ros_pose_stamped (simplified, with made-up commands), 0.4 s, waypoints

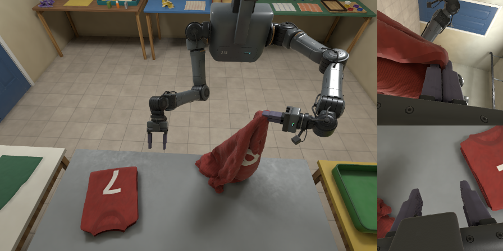R 633 -400 1097, 70 0 -71, 1 -100 0, 60. L 599 66 1309, -41 -89 -22, -9 -20 98, 6. Base. Camera 1201 -211 1937, -64 -4 -76, -6 100 0
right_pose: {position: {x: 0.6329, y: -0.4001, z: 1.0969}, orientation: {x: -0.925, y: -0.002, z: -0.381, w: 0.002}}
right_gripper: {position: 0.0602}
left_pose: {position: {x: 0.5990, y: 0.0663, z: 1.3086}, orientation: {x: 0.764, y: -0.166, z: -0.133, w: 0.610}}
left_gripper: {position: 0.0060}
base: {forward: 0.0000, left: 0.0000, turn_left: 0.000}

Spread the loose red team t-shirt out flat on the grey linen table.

right_pose: {position: {x: 0.6331, y: -0.4002, z: 1.0969}, orientation: {x: -0.923, y: -0.007, z: -0.385, w: -0.003}}
left_pose: {position: {x: 0.5992, y: 0.1142, z: 1.2691}, orientation: {x: 0.772, y: -0.149, z: -0.117, w: 0.607}}
left_gripper: {position: 0.0003}
base: {forward: 0.0000, left: 0.0006, turn_left: 0.000}
